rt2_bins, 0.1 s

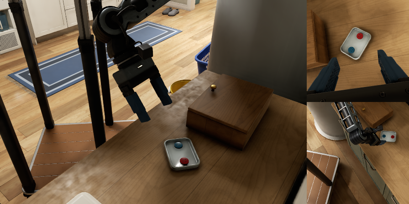R 294 -703 119, 44 -42 -79, -71 -70 -3, 75. Camera 234 -1221 511, 9 81 -58, 99 -10 1

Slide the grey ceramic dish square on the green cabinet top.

0 140 119 121 128 130 127 52
